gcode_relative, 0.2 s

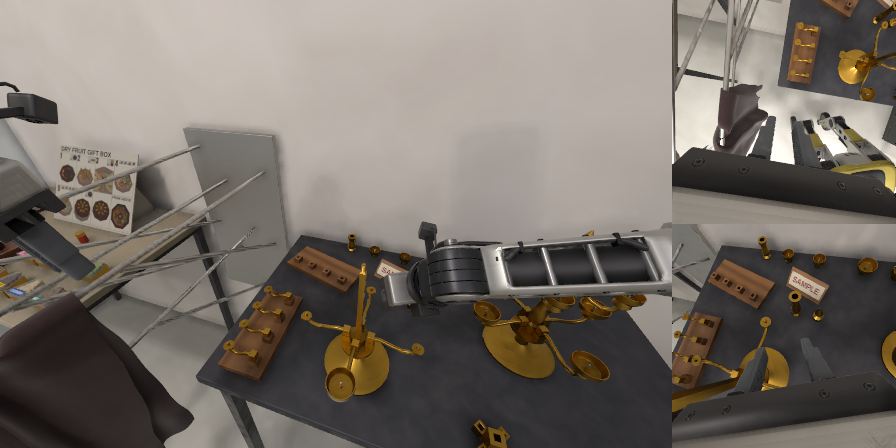R 482 -115 171, 58 11 -81, 18 -98 0, 47. L 335 300 371, 19 -7 -98, -34 -94 0, 24. Base. Head 1 33. Camera 129 2 559, 84 2 -54, 2 -100 0

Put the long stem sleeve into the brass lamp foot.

T1 G91 G1 X43.9 Y-7.6 Z1.5 A0.9 B-5.2 C3.4 S47.2
